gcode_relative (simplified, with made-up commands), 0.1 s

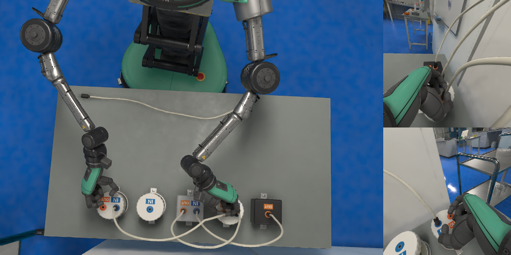R 729 -62 146, 45 57 -69, 79 -61 1, 14, tips 17 26 106, 17 68 107, 6 43 75, -10 40 66, -22 39 60. L 709 308 139, 71 14 -69, 20 -98 0, 0, tips 18 -37 105, 19 -54 107, 6 -44 66, -10 -40 59, -21 -40 53. Base. Camera 657 169 1474, -15 -1 -99, -19 98 2

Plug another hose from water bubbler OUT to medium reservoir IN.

T1 G91 G1 X0.0 Y0.0 Z0.0 A0.0 B0.0 C0.0 S14.2
T2 G91 G1 X-0.1 Y0.2 Z-2.4
T2 M100 (middle) 0.1 0.0 -2.0
T2 M100 (little) -0.3 -0.9 -1.3
